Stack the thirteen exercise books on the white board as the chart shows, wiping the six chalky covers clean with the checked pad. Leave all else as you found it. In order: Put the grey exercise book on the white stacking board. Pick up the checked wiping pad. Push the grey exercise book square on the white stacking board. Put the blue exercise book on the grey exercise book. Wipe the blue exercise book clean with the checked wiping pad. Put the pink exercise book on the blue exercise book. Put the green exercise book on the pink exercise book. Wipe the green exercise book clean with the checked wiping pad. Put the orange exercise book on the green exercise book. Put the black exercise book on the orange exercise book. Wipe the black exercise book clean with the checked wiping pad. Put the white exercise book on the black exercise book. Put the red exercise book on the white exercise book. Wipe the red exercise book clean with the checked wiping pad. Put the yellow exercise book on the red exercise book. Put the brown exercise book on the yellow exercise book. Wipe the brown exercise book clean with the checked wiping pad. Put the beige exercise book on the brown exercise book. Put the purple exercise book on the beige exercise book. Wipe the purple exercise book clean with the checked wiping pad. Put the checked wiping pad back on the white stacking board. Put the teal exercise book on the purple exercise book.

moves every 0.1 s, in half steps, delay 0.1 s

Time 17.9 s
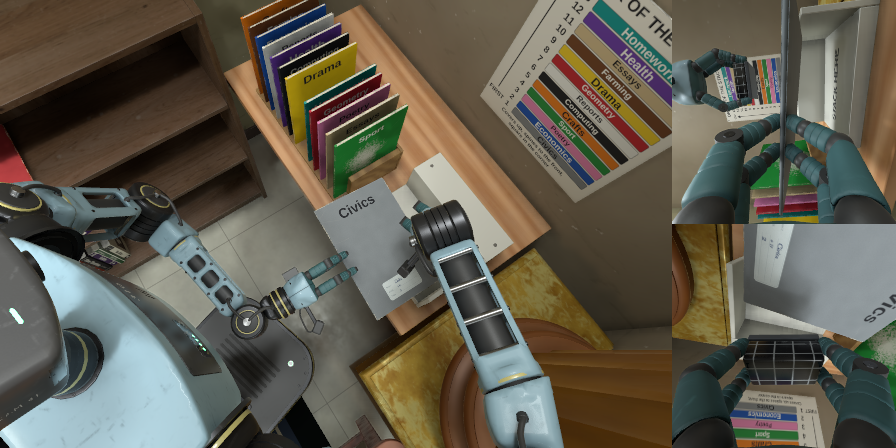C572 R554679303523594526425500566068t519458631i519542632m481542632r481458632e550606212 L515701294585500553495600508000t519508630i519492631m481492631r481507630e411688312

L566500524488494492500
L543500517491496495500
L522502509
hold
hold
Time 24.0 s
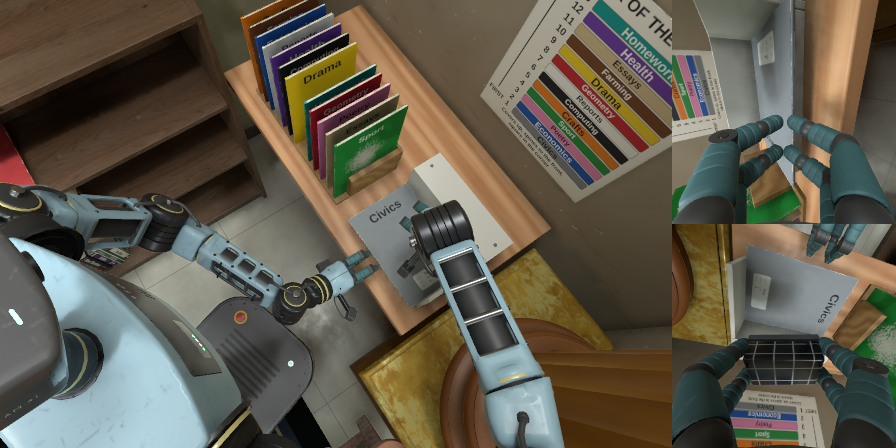C572 R554678303523594526425500566068t519458631i519542632m481542632r481458632e550606212 L526725300576544548460589480001t519510628i519493627m481492628r481506628e420687307

L423484593541514509500t500504502i500493503m500494503r500508503
L423486608545516510500t500503502e416466597
L421486614547516510500e414454597
L420484616549516511500m500497501e414446589
L420484616548514513500i500499501e413442578
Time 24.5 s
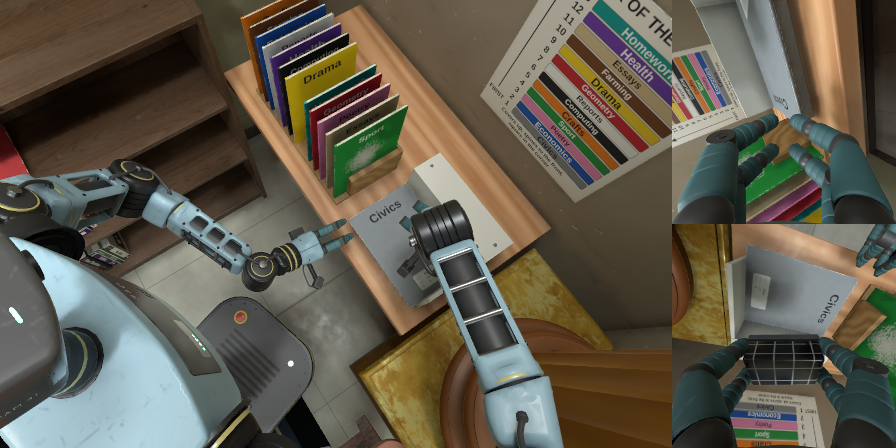C572 R554678303523594526425500566068t519458631i519542632m481542632r481458632e550606212 L508721322579533552454588514012t519514631i519486630m481486631r481514631e401682326

L421482614548514513500e414438570
L421480614546512512500e417436560
L423478614548512513500e420434551
L423478614548510513500e422436541
L421478614548510515500e427436532
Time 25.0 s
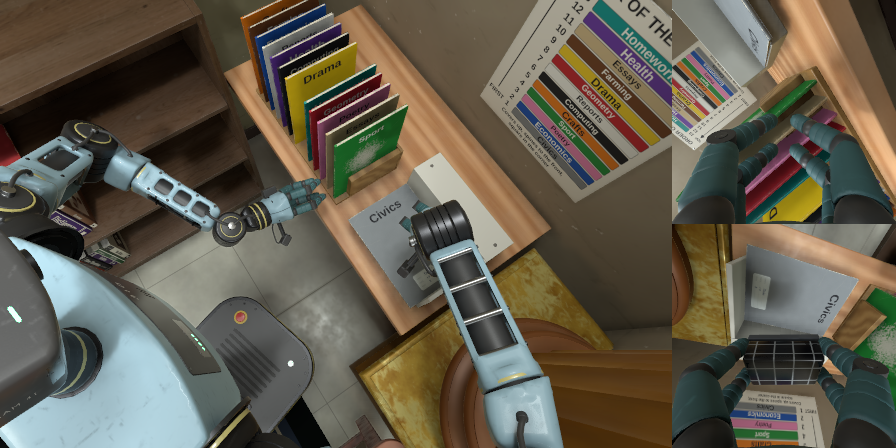C572 R554678303523594526425500566068t519458631i519542632m481542632r481458632e550606212 L494717344581524554450575543012t519514631i519486631m481486631r481514631e388672337

L421480614548508515500e434440526
L421478614548506515500e440444517
L421478614548506513500e448450511
L421478614548506513500e452454506
L422478612548506515500e463458505
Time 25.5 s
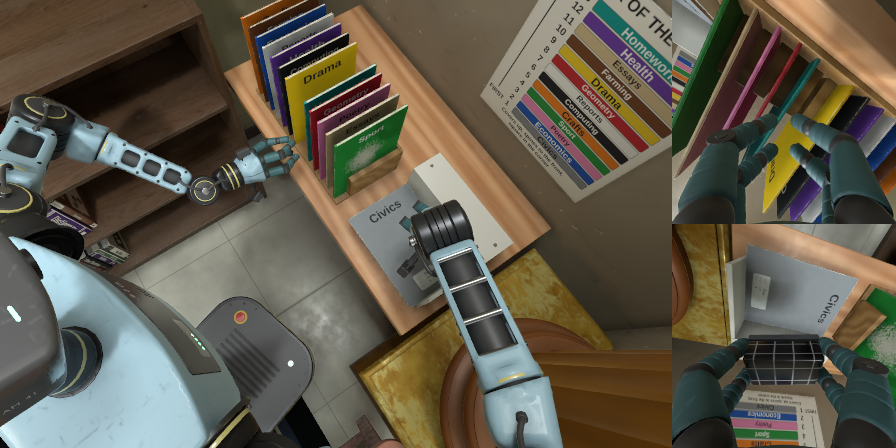C572 R554678303523594526425500566068t519458631i519542632m481542632r481458632e550606211 L478713367582513555447551567012t519514631i519486631m481486631r481514631e373660341

L422478612548504515500e470466503
L422478612548502515500e482472505
L428480605546502514500
L435480595542500513500
L451486583534500511500
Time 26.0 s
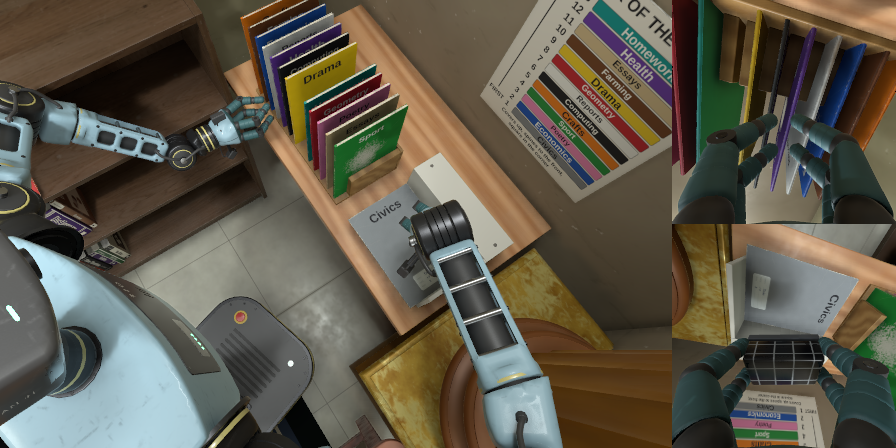C572 R554678303523594526425500566068t519458631i519542632m481542632r481458632e550606211 L461708393583503555445518582012t519514631i519486631m481486631r481514631e365651342

L469490568528500511500
L485494550519500508500
L492496531512498508500
L497498516
hold
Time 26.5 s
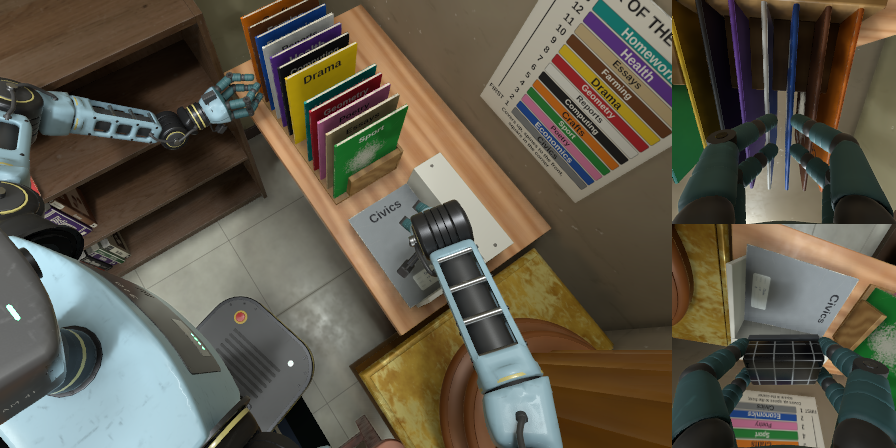C572 R554679303523594526425500566068t519458631i519542632m481542632r481458632e550606211 L457707403583500555445504583012t519514631i519486631m481486631r481514631e366650343

L501498498502500501500
hold
hold
L499500496
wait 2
L519498506500492500500
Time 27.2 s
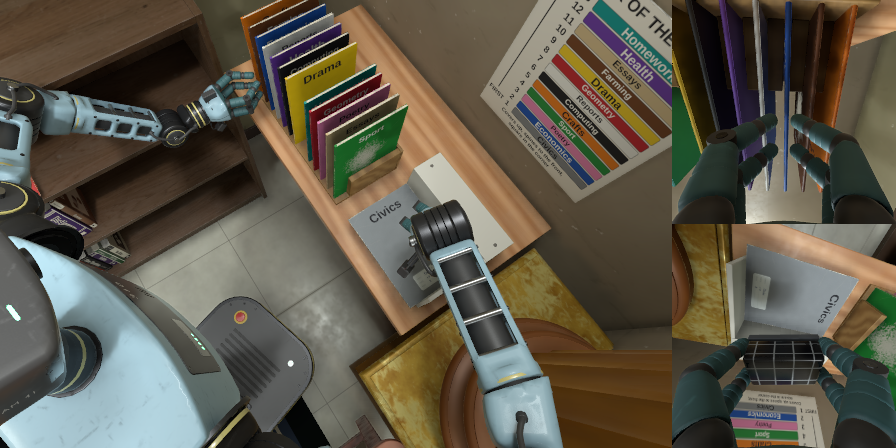C572 R554678303523594526425500566068t519458631i519542632m481542632r481458632e550606211 L457707404583500555445503583012t519514631i519486631m481486631r481514631e366650343

L535498517500486500500
L545498524500486500500
L540498521t500494500i500505500m500505500r500496500
L529498513
L519498506t500494500i500505500r500496500
